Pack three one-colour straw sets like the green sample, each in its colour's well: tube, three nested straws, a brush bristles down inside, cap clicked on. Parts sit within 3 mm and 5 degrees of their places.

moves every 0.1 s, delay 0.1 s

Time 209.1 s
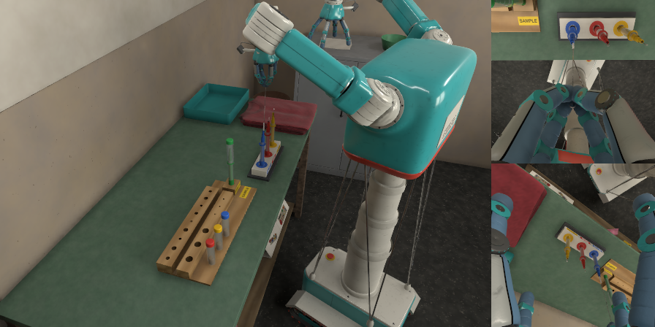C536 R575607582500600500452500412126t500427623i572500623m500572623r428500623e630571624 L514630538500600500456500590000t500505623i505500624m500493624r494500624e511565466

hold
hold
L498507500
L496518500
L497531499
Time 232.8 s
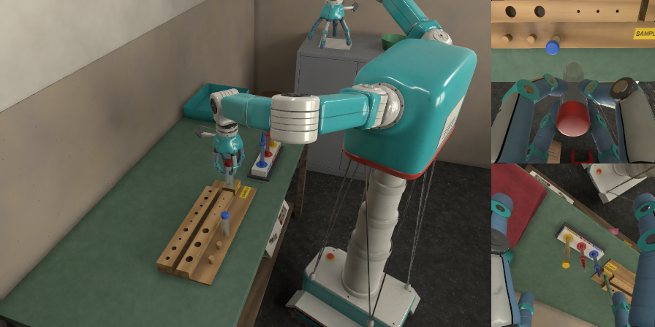C536 R575607582500600500452500412126t500427623i572500623m500572623r428500623e630571624 L486663464500600500456500590018t500515622i515500622m500484622r484500622e522590403

L519482547
L519482548
L519485548
L519485548
L519485548
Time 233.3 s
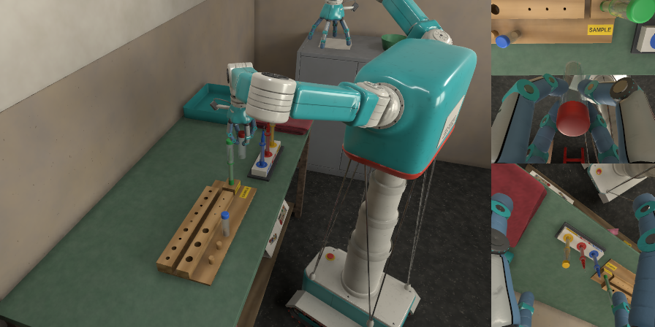C536 R575607582500600500452500412126t500427623i572500623m500572623r428500623e630571624 L495655490500600500456500590018t500515622i515500622m500484622r484500622e511587419

L519486549e486490545
L519487548
L519487548
L519487548
L519488549
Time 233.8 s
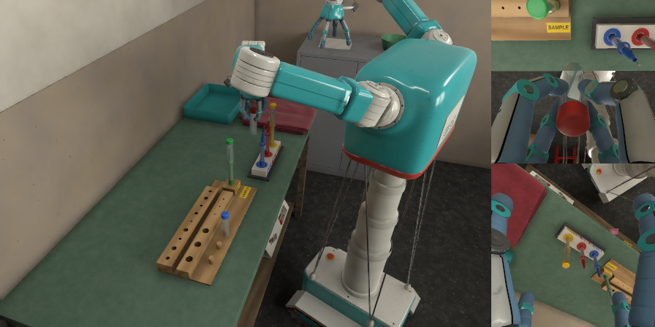C536 R575607582500600500452500412126t500427623i572500623m500572623r428500623e630571624 L505648516500600500456500590018t500515622i515500622m500484622r484500622e503582443

L520490549
L520492549t500475482i464499470r535499471e505494551
L519495549
L519501549
L519509545
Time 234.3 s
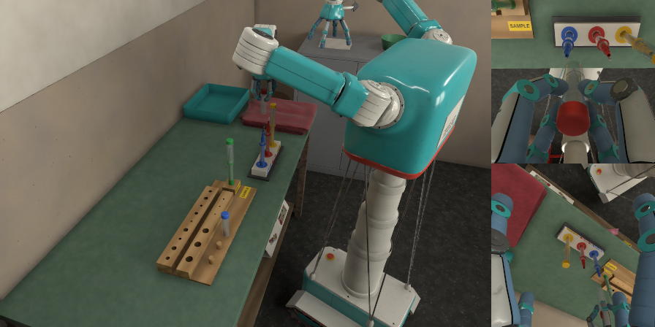C536 R575607582500600500452500412126t500427623i572500623m500572623r428500623e630571624 L514645543500600500456500590018t500515622i515500622m500484622r484500622e504580470

L513517532t500474482i464499469m500537468r536499471
L507521517
L503515506
hold
L501499499
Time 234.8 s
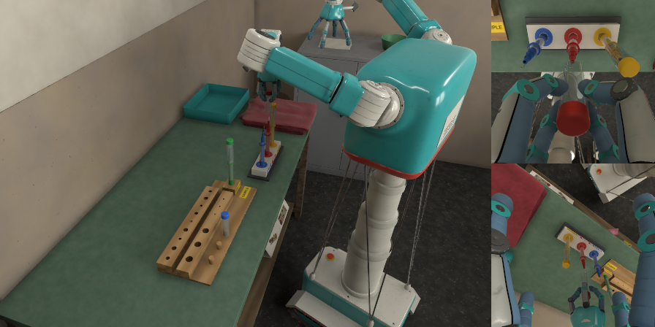C536 R574607582500600500452500412126t500427623i572500623m500572623r428500623e630571624 L519653556500600500456500590017t500515622i515500622m500484622r484500622e507585486

Li464499469r536499471
Li464499469r536499471
Li464499469r536499471
Li464499469r536499471
L501498498i464499469r536499471
Lt500475482i464499469r536499471
Li464499469r536499471
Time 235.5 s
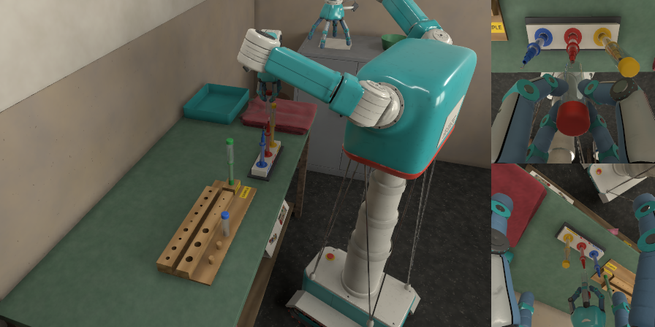C536 R575607582500600500452500412126t500427623i572500623m500572623r428500623e630571624 L519653556500600500456500590017t500515622i515500622m500484622r484500622e507585486

Li464499469r536499471
L501499500i464499469r536499471
L501501500t500474482i463499469r536498471
L501505499i463498469r536498470
L501511499i463498469r536498470
L501520499i464498469r536498471
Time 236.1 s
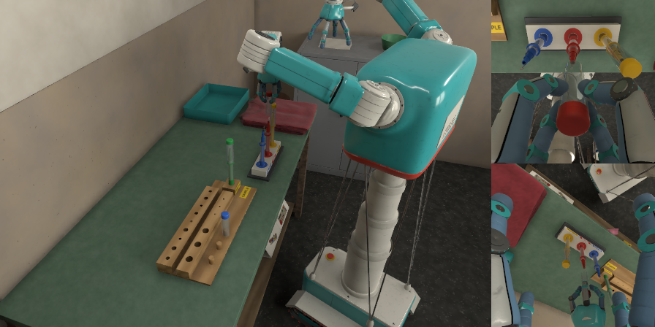C536 R575607582500600500452500412126t500427623i572500623m500572623r428500623e630571624 L519654555500600500456500590017t500515622i515500622m500484622r484500622e507585486

L501526499i464498469r536498471
L501529499i464498469r536498471
L501527499500500501500t500475482i464498469r536498471
L501522499i464498470r536498471
L501513500i464498470r536498471
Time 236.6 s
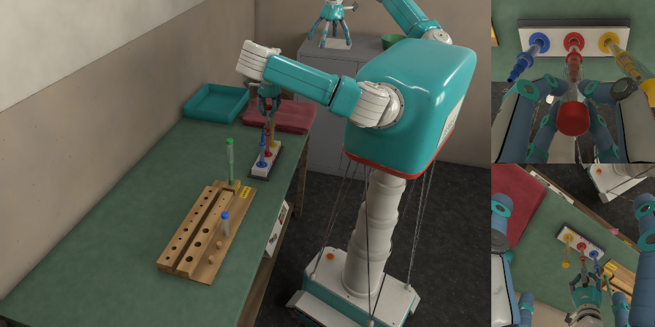C536 R574607582500600500452500412126t500427623i572500623m500572623r428500623e630571624 L519669555500600500456500590018t500515622i515500622m500484622r484500622e505593488

L500505499i464498469r536498470
L500500499i463498469m500537467r536498470
Li463498469r536498470
Lt500474482i463498469r536498470
L501499500i463498469r536498471
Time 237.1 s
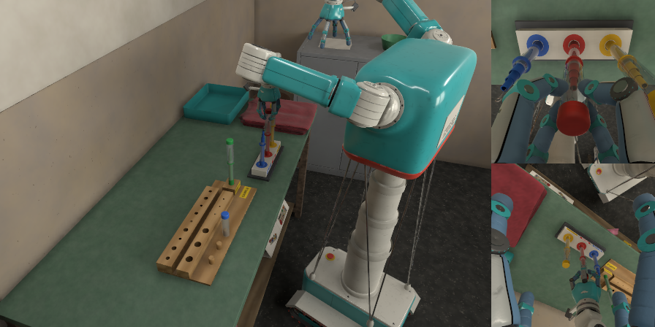C536 R575607582500600500452500412126t500427623i572500623m500572623r428500623e630571624 L519672555500600500456500590017t500515622i515500622m500485622r484500622e505595488

L501500500i463498468r536498470
L501502500i463498468r536498470
L501504499i463498469r536498471
L501506499i463498469r536498471
L501506499i463498469r536498471
L500507499i463498469r536498471
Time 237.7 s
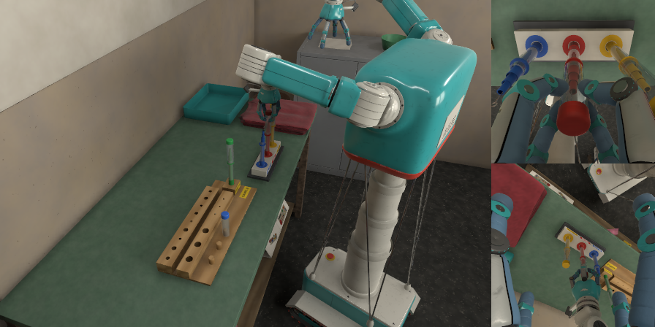C536 R575607582500600500452500412126t500427623i572500623m500572623r428500623e630571624 L519674555500600500456500590017t500515622i515500622m500485622r484500622e505596489

L500508499i463498469r536498471
L501511499i463498469m500537468r536498471e501504503
L500514498i463498469r536498470
L500516498t500473480i463500468m500537469r537500469
hold
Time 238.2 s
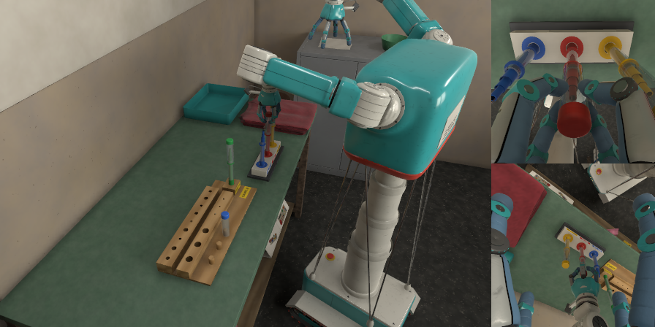C536 R575607582500600500452500412126t500427623i572500623m500572623r428500623e630572624 L519676556499600501456499590017t500515622i515500622m500485621r484500621e505597490

L500510496
L499502496
L499497498
L500493499
L501492499
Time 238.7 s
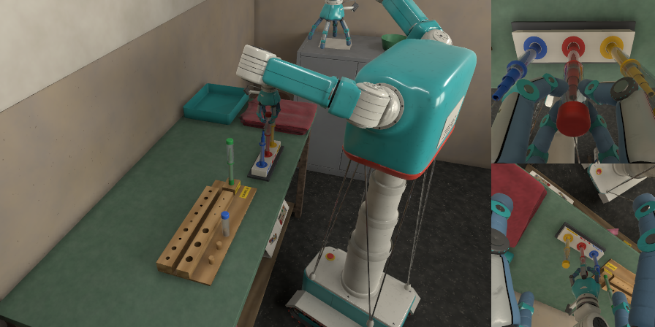C536 R574608583500600500452500412126t500427623i572500623m500572623r428500623e630572624 L519676556500600500456500590017t500515622i515500622m500485622r484500621e505596489

hold
hold
hold
hold
hold
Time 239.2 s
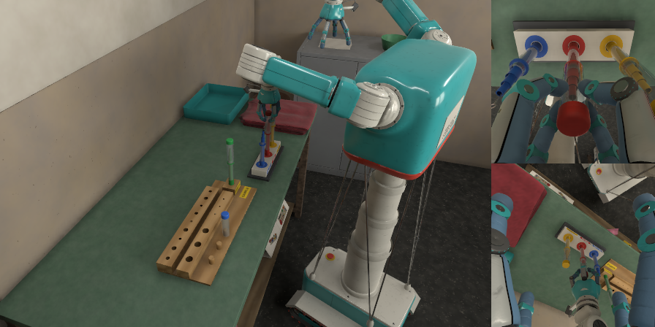C536 R574607583500600500452500412126t500427623i572500623m500572623r428500623e630572624 L519674555500600500456500590017t500515622i515500622m500485622r484500622e505595489

L500499500m500538468
L500501500501500501500
L500502500
L500502499
L501501499
L501500499
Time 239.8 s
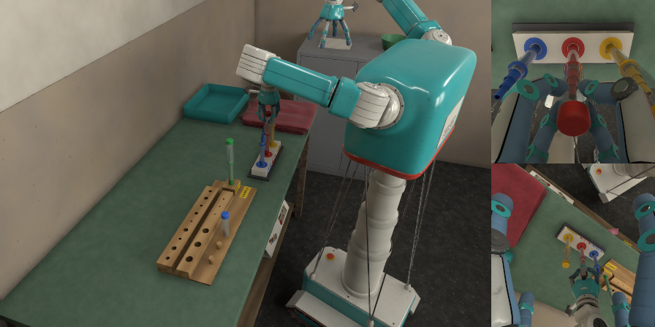C536 R575607582500600500452500412126t500427623i572500623m500572623r428500623e630572624 L519675556499600501456499590017t500515622i515500622m500485622r484500622e505596489

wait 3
Lt500479487i469500478m500531478r530500479
Lt500492496i488500494m500512494r512500494
Lt500501500i501500500m500499500r499500500
Lt500502500i502500500m500498500r498500500
Lt500503500i502500500m500497500r497500500
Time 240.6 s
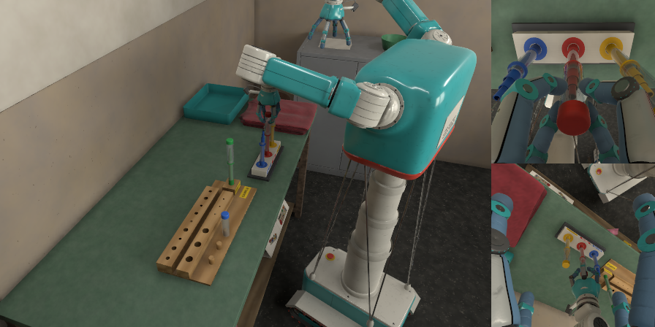C536 R575607582500600500452500412126t500427623i572500623m500572623r428500623e630572624 L519675556499600501456499590022t500518622i517500623m500482623r482500622e505596489

Lt500503500i503500500m500497500r497500500
hold
Li503500500m500497500
Lt500502500i503500500m500497500r498500500
Li503500500
L501497500t500502501m500498501r498500501
L501487500t500502501r498500501
L500476500
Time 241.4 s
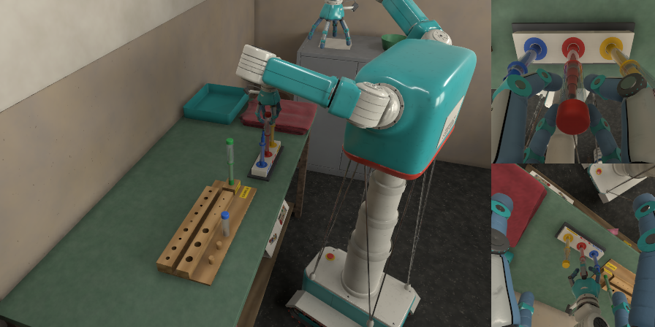C536 R574607582500600500452500412126t500427623i572500623m500572623r428500623e630572624 L519675556499600501456499590032t500523623i523500623m500477623r478500623e505596489

L500469499i501500500
L500469496
L494473482
L488480466
L484490455
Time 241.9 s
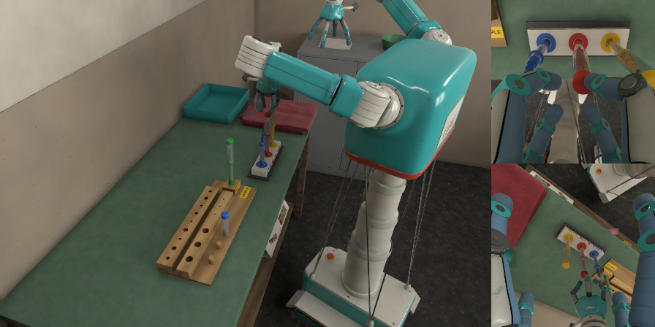C536 R575608583500600500452500412126t500427623i572500623m500572623r428500623e630572624 L517661551499600501456499590033t500523623i523500623m500477623r477500623e505589484

L483500451e490494453
L482506451e492498452
L482508452e495501453
L483510451e498503453
L483510451
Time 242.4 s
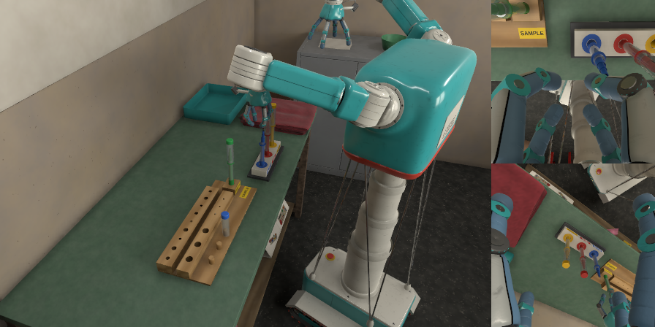C536 R575608583500600500452500412126t500427623i572500623m500572623r428500623e630572624 L507663525499600501456498590033t500523623i524500623m500477623r477500623e501586459

L483510451
L483511452
L482513452
L482513452
L483513452499500499500
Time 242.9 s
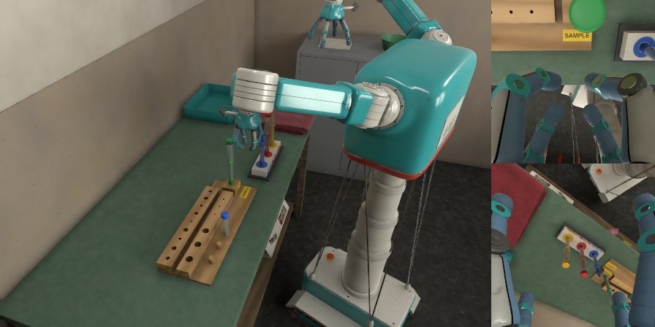C536 R575607582500600500452500412126t500427623i572500623m500572623r428500623e630572624 L498669499499600501456498590033t500523623i524500623m500477623r477500623e503589434

L483514452
L482515452e516502467
L483515453
L483516454
L482519454
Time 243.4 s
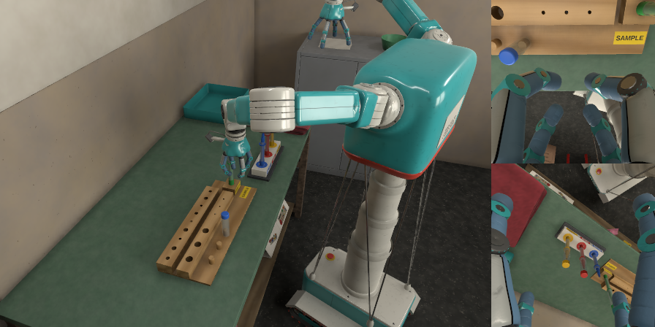C536 R575607582500600500452500412126t500427623i572500623m500572623r428500623e630571624 L489678473500600500456500590033t500523623i524500623m500477623r477500623e512592414

L483522456
L485524460
L489526471
L493524482
L497514492
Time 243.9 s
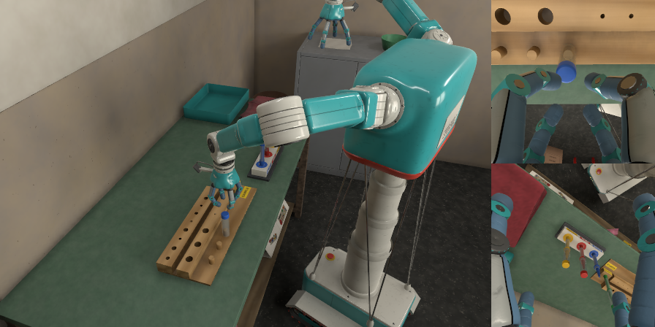C536 R575607582500600500452500412126t500427623i572500623m500572623r428500623e630571624 L481691453500600500456500590033t500523623i524500623m500477623r477500623e517594407

hold
L501499500
hold
hold
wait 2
L501499501
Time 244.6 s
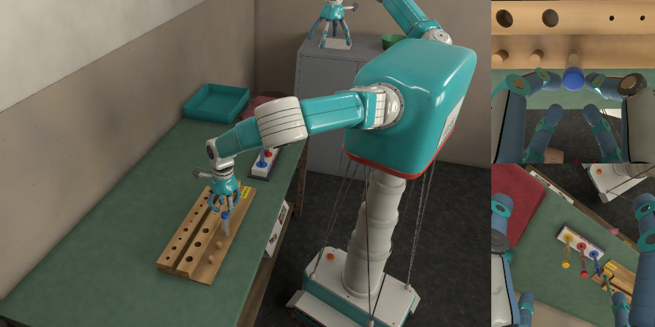C536 R575607582500600500452500412126t500427623i572500623m500572623r428500623e630571624 L481694452500600500456500590033t500523623i524500623m500477623r477500623e516596407

hold
hold
hold
L501508499
L500518499
L500523499
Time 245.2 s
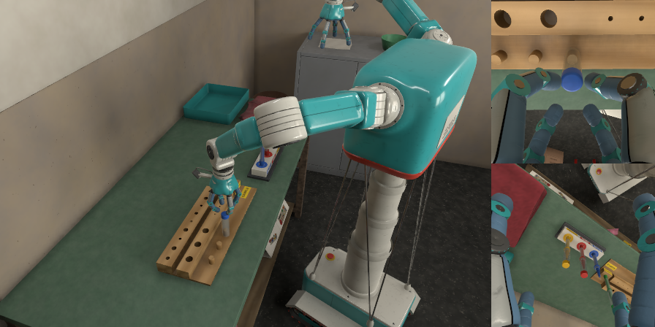C536 R575607582500600500452500412126t500427623i572500623m500572623r428500623e630571624 L481695453499600500456500590033t500523623i524500623m500477623r477500623e515596408

L500522499e490507512
L500520500
L500516500
L501510499
hold
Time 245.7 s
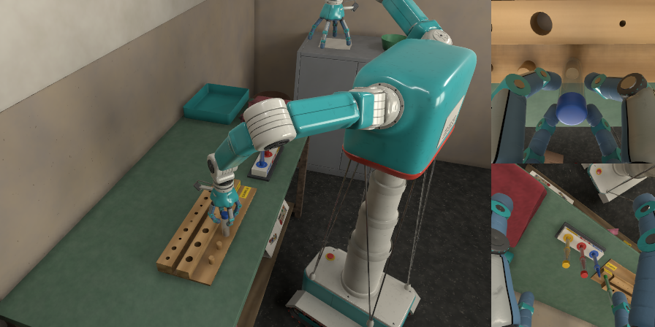C536 R575607582500600500452500412126t500427623i572500623m500572623r428500623e630572624 L481707453500600500456500590033t500523623i524500623m500477623r477500623e510600413

hold
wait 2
Lt500496500i497500500m500505500r504500500
Lt500495500i490500500m500506500r505500500
Lt500495500r505500500
Lt500495500i495500500m500506500r505500500
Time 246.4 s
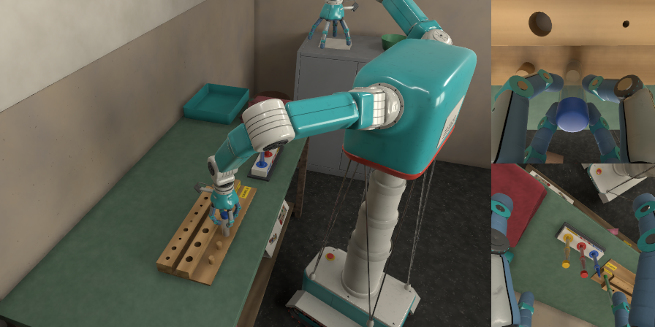C536 R575607582500600500452500412126t500427623i572500623m500572623r428500623e630572624 L481708453500600500456500590026t500520623i519500623m500481624r480500623e510601414

Lt500495500m500505500r505500500
Lt500494497i491500496m500509496r509500496
Lt500484491i475500485m500524485r523500486
Lt500482489i473500483m500526483r525500484
L501497500t500484491i476500485m500523485r523500486
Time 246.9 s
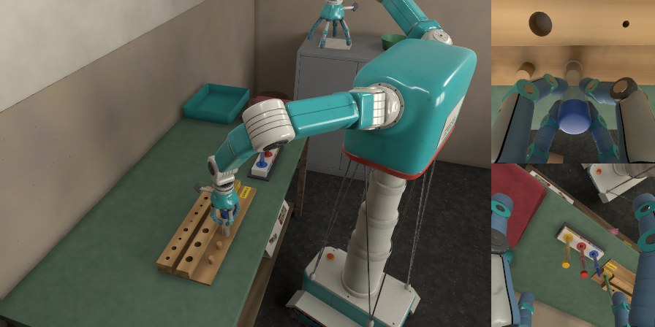C536 R575607582500600500452500412126t500427623i572500623m500572623r428500623e630572624 L481708453500600500456500590019t500516623i515500623m500484623r483500623e510601414

L501486500t500485491m500522486r522500487
L501474501m500523486
L502464505t500484491i476500485m500523485r523500486
L505459511t500483490i475500484m500524484r524500485
L509457522i474500483m500525484r525500484
